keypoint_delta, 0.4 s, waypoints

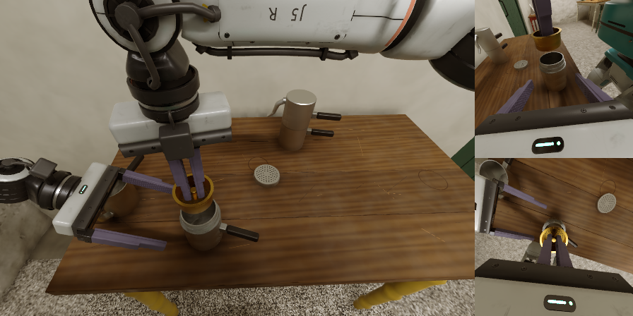R -75 294 202, -1 100 0, 97 1 24, 11. L -143 386 204, 91 42 -3, -3 0 -100, 110. Base. Camera 467, 0 73 69, 100 0 0

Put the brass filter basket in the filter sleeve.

R501514499510500503490500498 L512505499 B500500500
